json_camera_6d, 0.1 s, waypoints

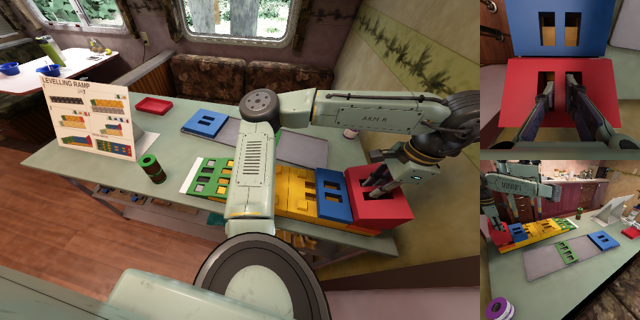R 391 84 463, 1 64 77, 24 -75 62, 17. Base. Head 14 50. Camera 544, 0 -64 -77
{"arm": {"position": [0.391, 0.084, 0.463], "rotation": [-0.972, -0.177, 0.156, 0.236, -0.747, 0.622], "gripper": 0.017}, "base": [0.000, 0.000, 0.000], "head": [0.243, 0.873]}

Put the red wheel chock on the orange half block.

{"arm": {"position": [0.388, 0.093, 0.475], "rotation": [-0.972, -0.175, 0.157, 0.235, -0.747, 0.622], "gripper": 0.000}, "base": [0.000, -0.001, 0.000], "head": [0.226, 0.875]}
